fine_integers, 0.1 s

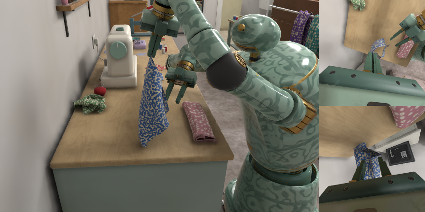R 514 33 268, 42 69 -59, -85 52 -1, 36. L 591 98 463, 26 -17 -95, -97 -5 -25, 2. Base. Camera 622 902 686, -6 -89 -46, -100 7 0
51401,3330,26843,-11124,19715,5553,3645,59113,9791,46333,-21870,21163,-4724,168,0,0,0

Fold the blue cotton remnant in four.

51609,3562,26619,-11125,19713,5551,3645,59094,9777,46338,-21853,21177,-4721,0,9,-1,-4
